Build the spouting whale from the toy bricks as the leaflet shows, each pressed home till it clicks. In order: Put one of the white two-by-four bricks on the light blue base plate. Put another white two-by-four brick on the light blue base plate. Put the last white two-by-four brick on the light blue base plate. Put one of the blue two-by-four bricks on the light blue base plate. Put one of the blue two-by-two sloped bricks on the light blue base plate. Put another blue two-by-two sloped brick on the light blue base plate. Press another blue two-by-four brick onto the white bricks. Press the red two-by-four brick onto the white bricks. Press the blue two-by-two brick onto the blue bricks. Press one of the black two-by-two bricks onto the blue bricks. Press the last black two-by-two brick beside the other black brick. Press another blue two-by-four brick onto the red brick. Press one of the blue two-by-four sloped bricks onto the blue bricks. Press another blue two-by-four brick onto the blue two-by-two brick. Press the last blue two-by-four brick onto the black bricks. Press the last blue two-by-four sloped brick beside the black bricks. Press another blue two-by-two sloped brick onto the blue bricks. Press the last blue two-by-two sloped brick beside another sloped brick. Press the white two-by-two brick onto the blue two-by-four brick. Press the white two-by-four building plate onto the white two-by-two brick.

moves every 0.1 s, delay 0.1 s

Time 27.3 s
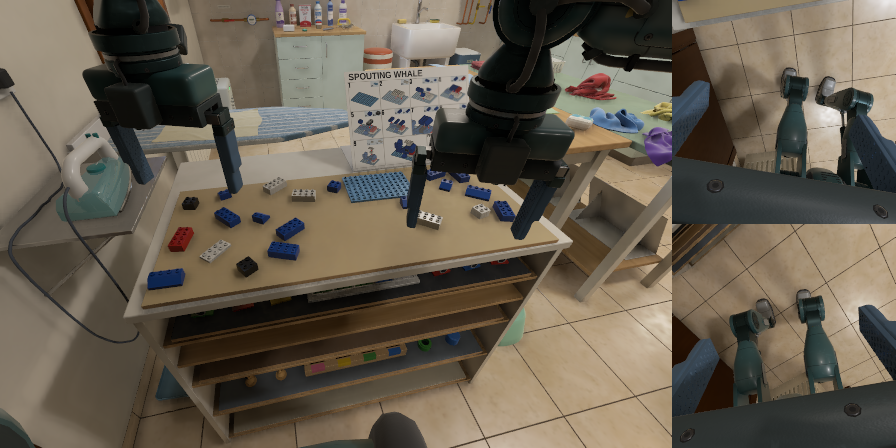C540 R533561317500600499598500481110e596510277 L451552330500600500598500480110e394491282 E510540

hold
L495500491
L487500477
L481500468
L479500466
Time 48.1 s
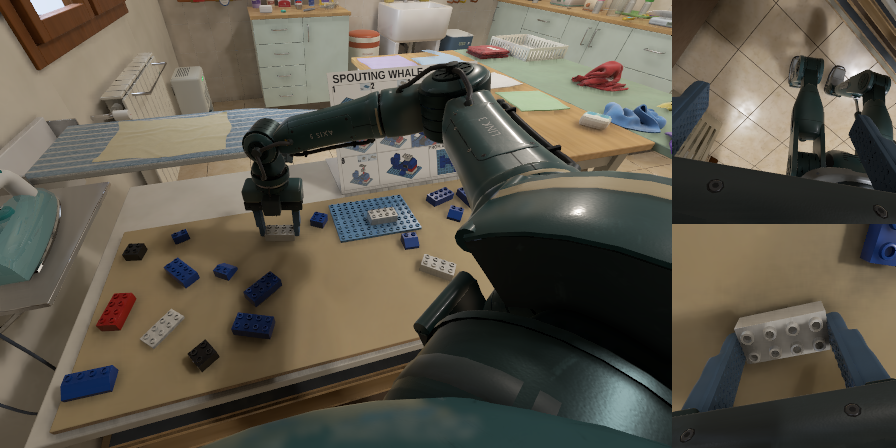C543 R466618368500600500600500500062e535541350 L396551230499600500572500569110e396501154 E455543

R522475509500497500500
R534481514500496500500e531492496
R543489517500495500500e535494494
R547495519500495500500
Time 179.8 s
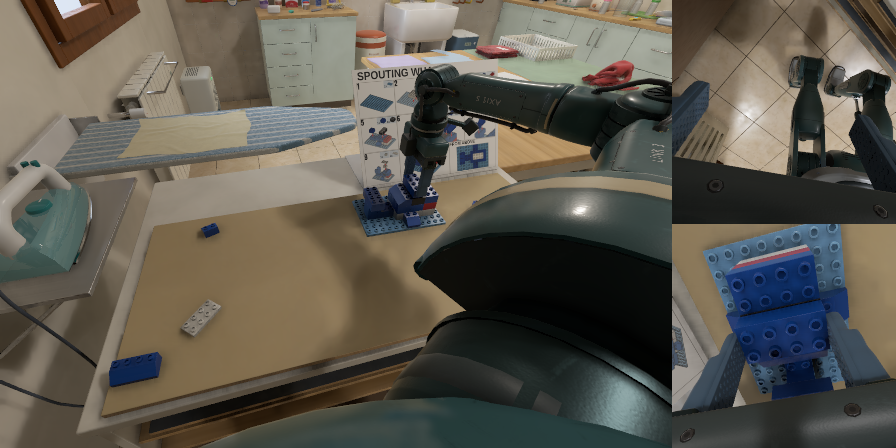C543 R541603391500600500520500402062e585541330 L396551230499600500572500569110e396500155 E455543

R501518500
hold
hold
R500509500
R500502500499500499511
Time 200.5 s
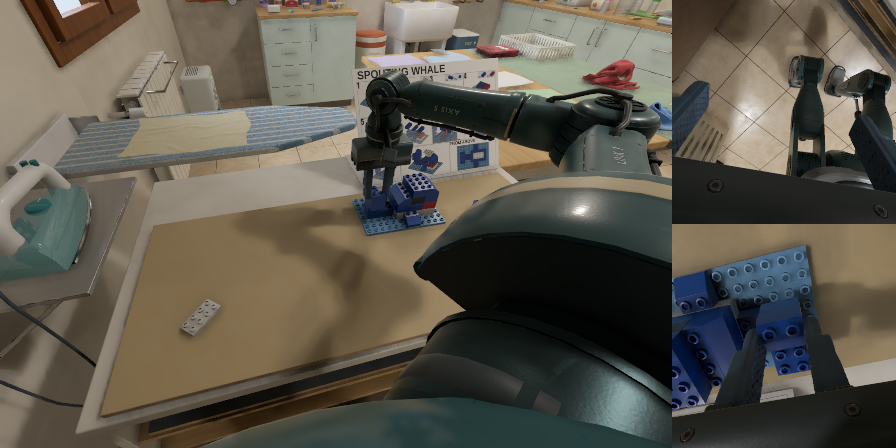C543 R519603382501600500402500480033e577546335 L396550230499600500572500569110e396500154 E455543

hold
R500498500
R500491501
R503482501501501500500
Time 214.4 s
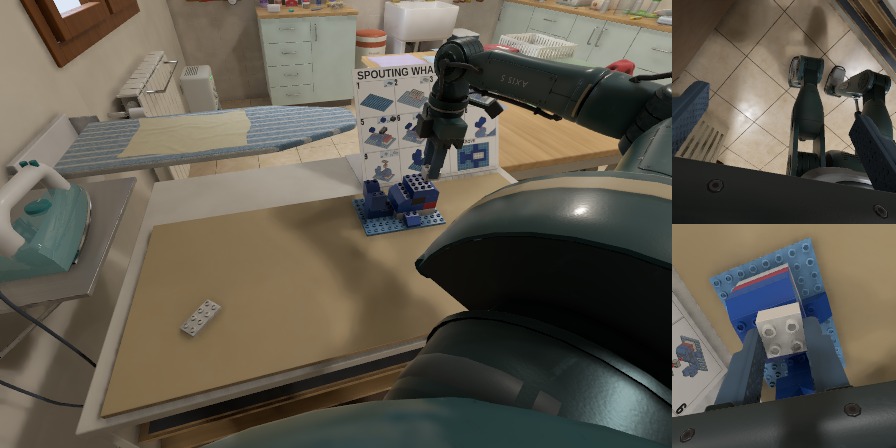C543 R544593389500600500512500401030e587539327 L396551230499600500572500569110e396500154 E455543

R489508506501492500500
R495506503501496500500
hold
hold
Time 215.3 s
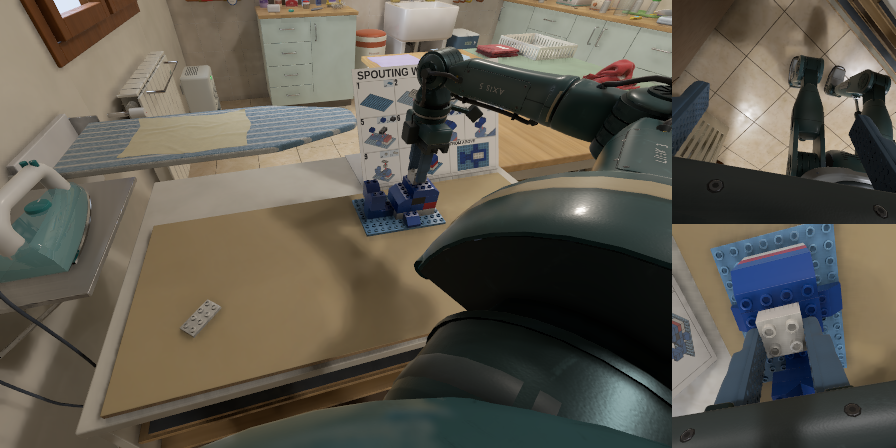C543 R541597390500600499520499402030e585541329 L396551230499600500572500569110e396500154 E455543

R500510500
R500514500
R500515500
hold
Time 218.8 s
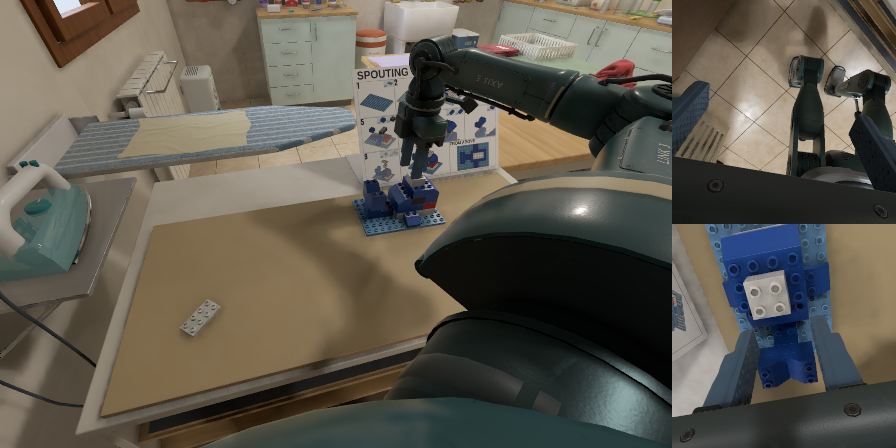C543 R534591386500600500526500403045e584541330 L396551230499600500572500569110e396500154 E455543

R452500466500489500500
R452500465499489500500
R452500466499489500500
R453500467500489500500e475508517
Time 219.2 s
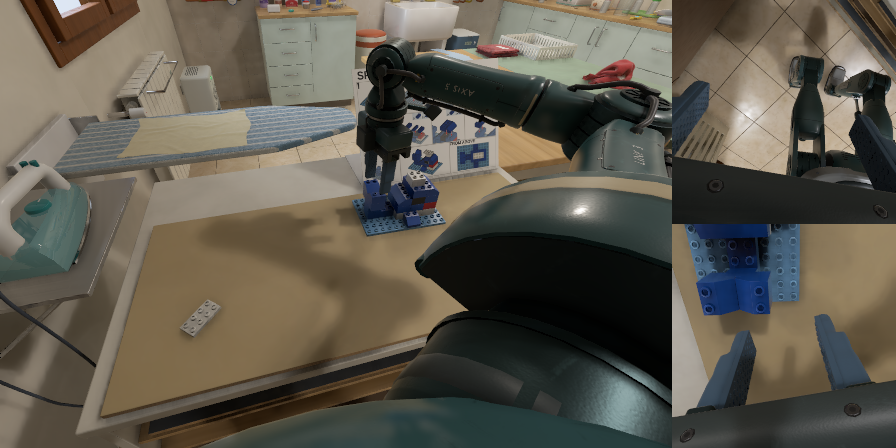C543 R514590372500600500541500409047e579544334 L396551230499600500572500569110e396500154 E455543

R452500467500490500500
R452500466500490500500
R452501466499489500500
R453500466499489500500
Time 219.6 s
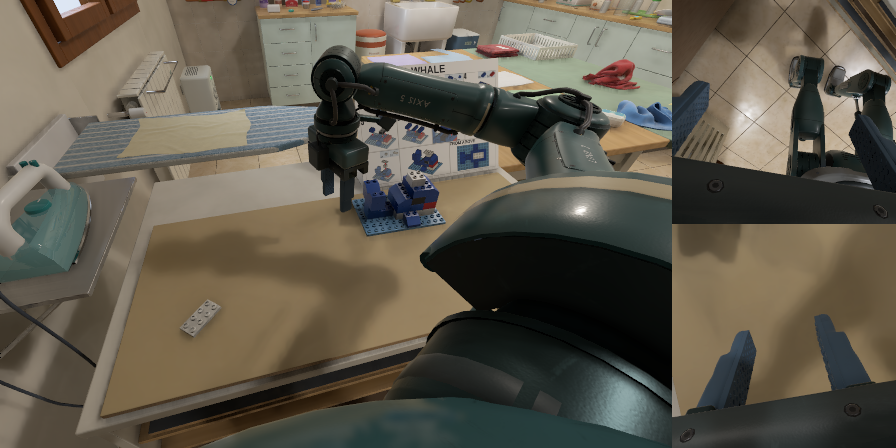C543 R494590358501600500554500416047e566548342 L396551230499600500572500569110e396500154 E455543

R452500466500489501500
R452500466500489501500
R453500466500489500500e450499509
R453501466500489500500e449493506
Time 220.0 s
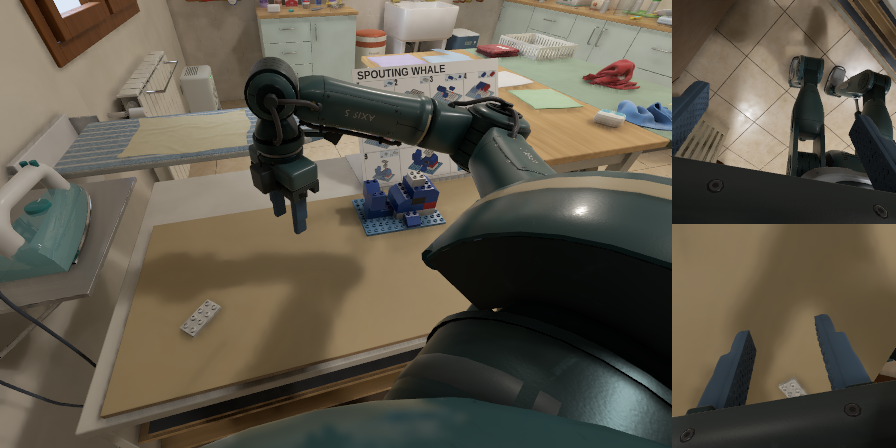C543 R474590344500600500567500426047e546553348 L396551230499600500572500569110e396500154 E455543

R453503467500490500500e449497502
R453506466500489500500e448497498
R454512467500489500500e451496495
R456517469500490501500e453501491
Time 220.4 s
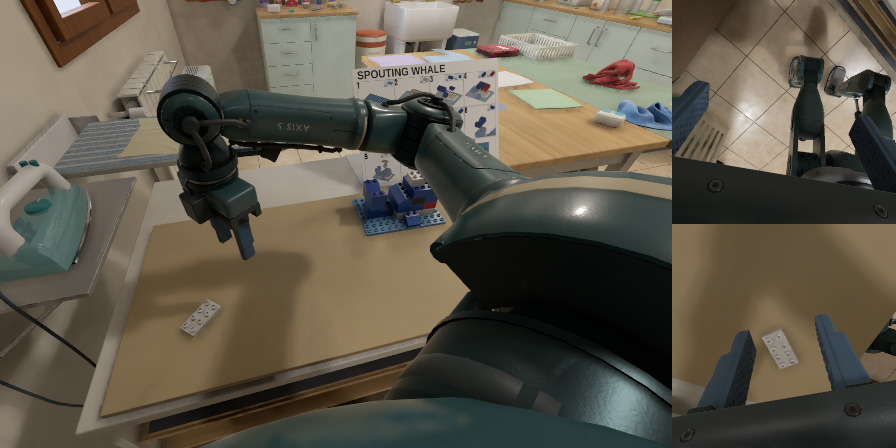C543 R454591330501600500578499437047e524551350 L396550230499600500572500569110e396500154 E455543

R464524475500491501500e463508490
R474528482500492501500
R485527490500493501500
R493522496500495500500
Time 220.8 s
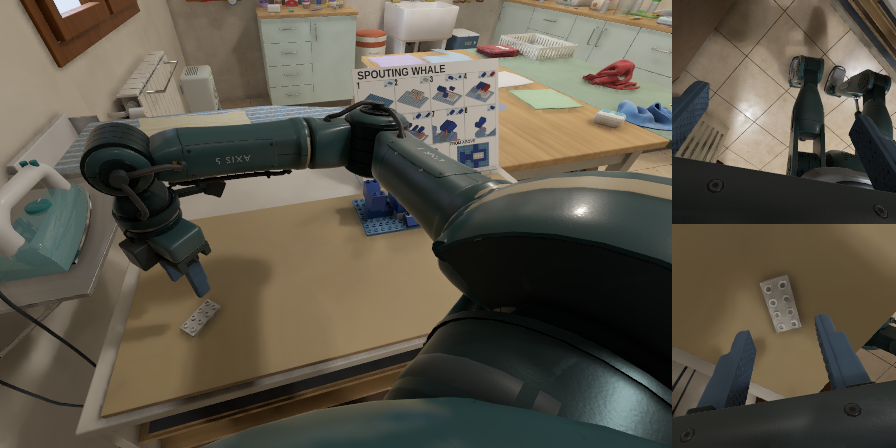C543 R438600320500600500586500448047e508553346 L396551230499600500572500569110e396500154 E455543

R498513499
hold
hold
hold
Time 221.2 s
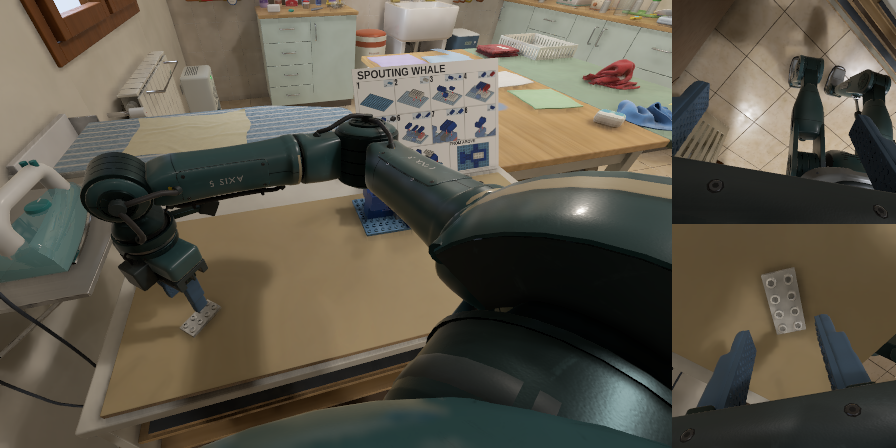C543 R436606318501600500588500452047e506555345 L396551230499600500572500569110e396500154 E455543

hold
R501514500500500501497
R502528500500500500497
R502533500
R500529500
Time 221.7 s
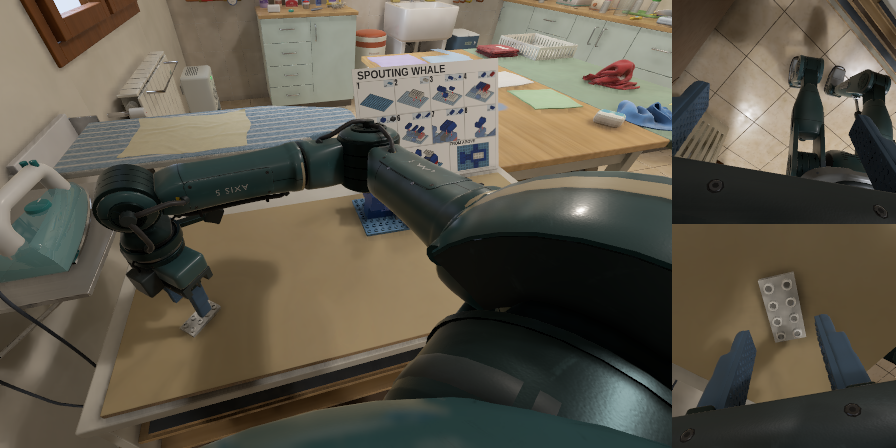C543 R437612318500600500588500452047e507558345 L396551230499600500572500569110e396500154 E455543

R500521500
R500512500500501501495
hold
R500501500
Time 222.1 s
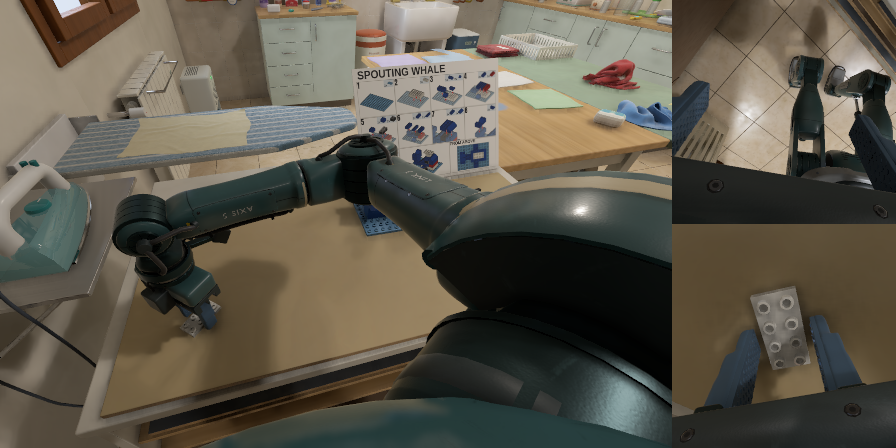C543 R437621318500600500588500452039e508562344 L396551230499600500572500569110e396500154 E455543

hold
R500500500500500500480
hold
hold
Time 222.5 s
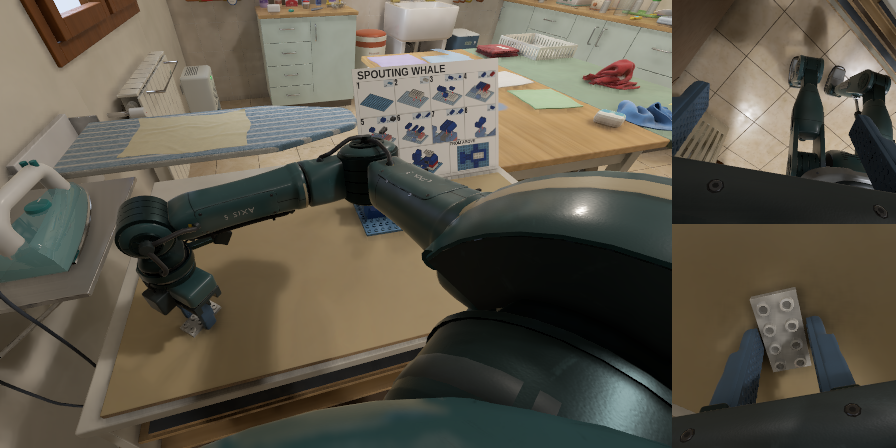C543 R437621318500600500587500452031e508562344 L396551230499600500572500569110e396500154 E455543

hold
R500495500
R500485500
R502473501500501500500
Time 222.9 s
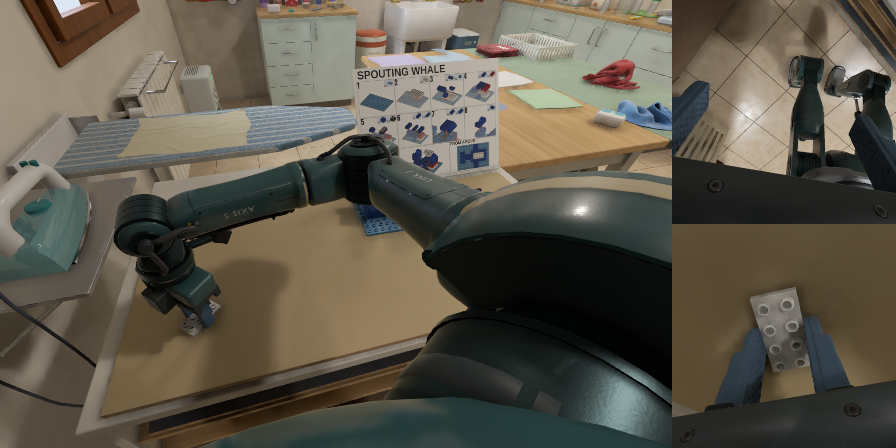C543 R437620318500600500587500452031e508562344 L396551230499600500572500569110e396500154 E455543

R505462504500504500500
R513458509499508500500
R523458516499510500500
R532464522500510499500
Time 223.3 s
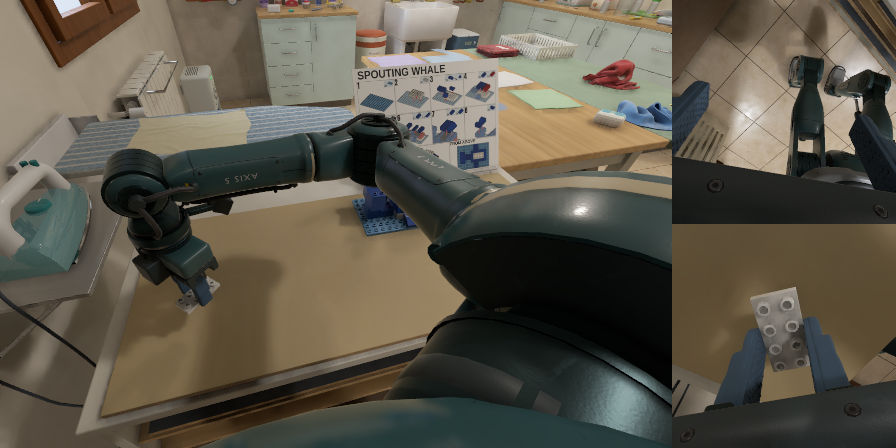C543 R441604321499600500583500445031e510556346 L396551230499600500572500569110e396500154 E455543

R538472527500510499500
R542479529500510499500
R544484531500510500500
R544488532500510500500
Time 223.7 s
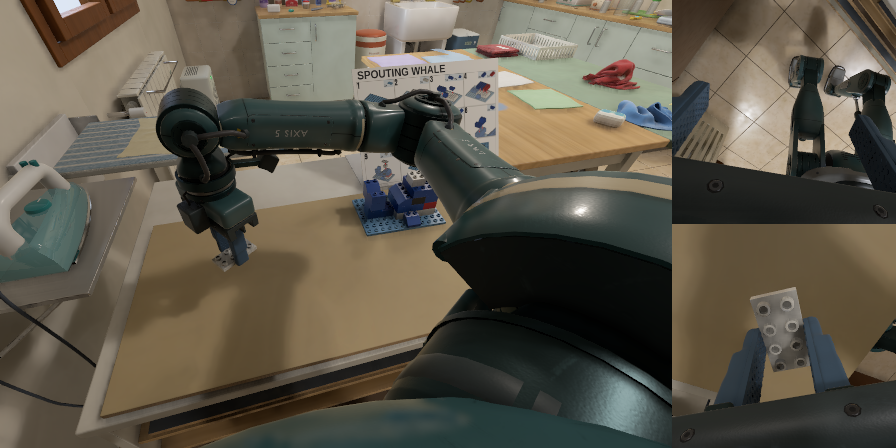C543 R457593332500600500575500433031e527550350 L396551230499600500572500569110e396500154 E455543

R545492532499510500500
R545495532499509499500
R545496533500510499500
R545498533500510500500
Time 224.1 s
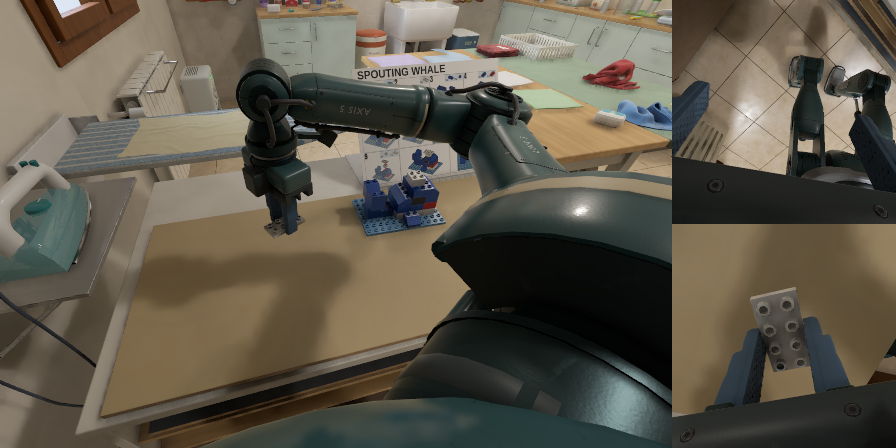C543 R476589345500600499565500424031e548547349 L396551230499600500572500569110e396500154 E455543

R545499532500510500500
R546500532500510500500
R546500532500510500500
R545500532500510500500
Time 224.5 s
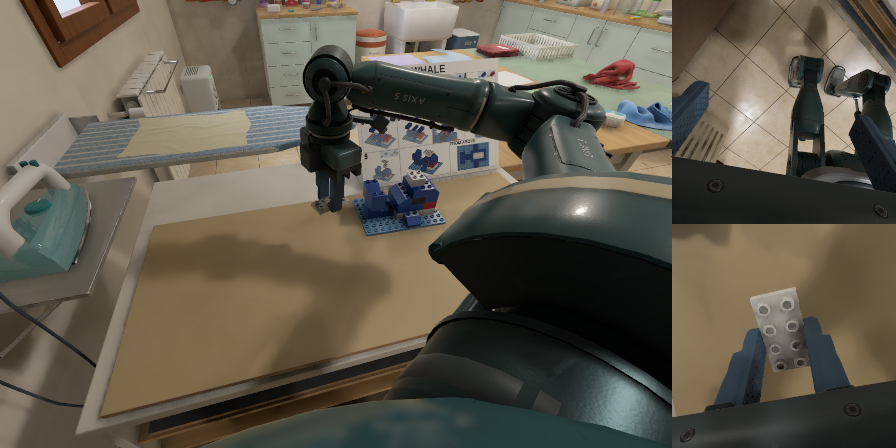C543 R496589359499600499552500415031e566545342 L396551230499600500572500569110e396500154 E455543

R545500533501510499500
R545500533501510499500
R546500532500510500500
R546500532500510500500
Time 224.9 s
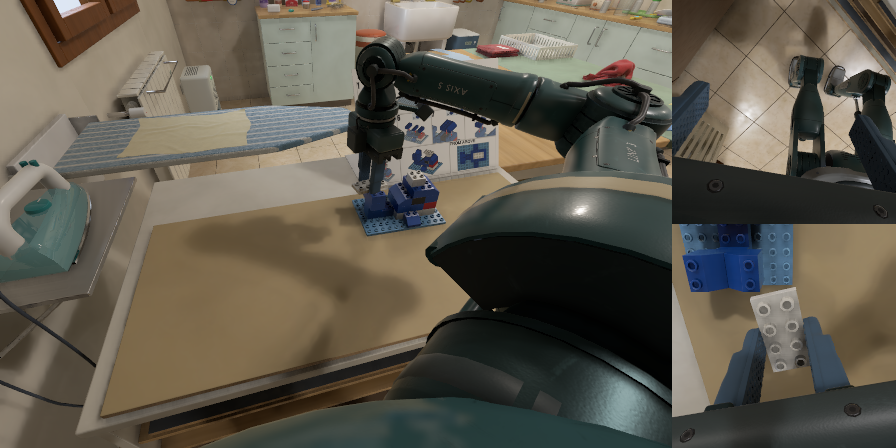C543 R515589372500600500539500408031e578543335 L396551230499600500572500569110e396500154 E455543

R545500533500510500500
R542501530500509500500
R538502527501508499500
R530505521501506499500
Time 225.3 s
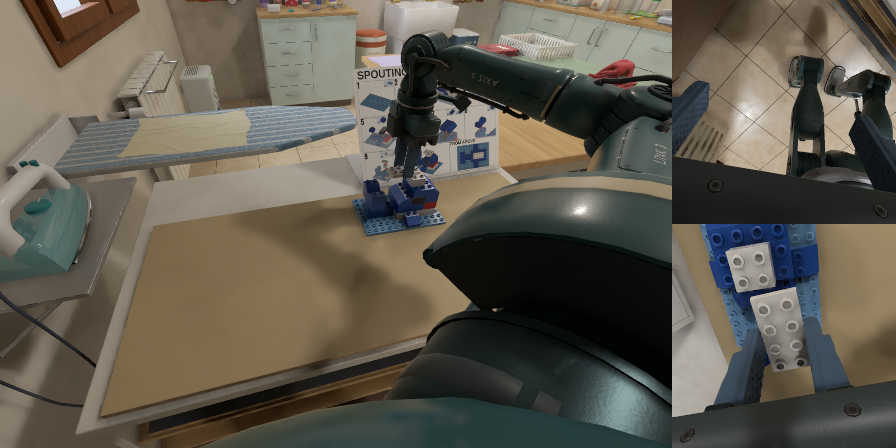C543 R534589385499600499526499404031e584541330 L396551230499600500572500569110e396500154 E455543

R520508515500505500500
R511508508500503500500
R504505503
hold
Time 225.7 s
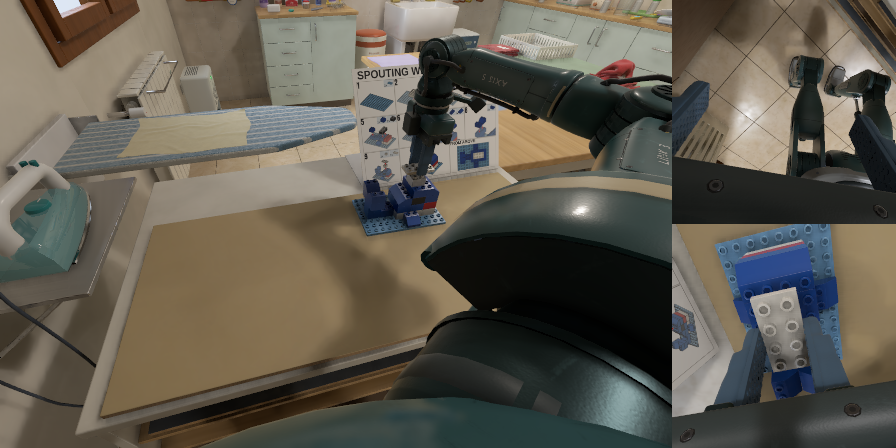C543 R541592390500600499521499402031e585541329 L396551230499600500572500569110e396500154 E455543

R500500500
hold
R500501500500501500500
R499505500
R500508500500501499500
R500508500
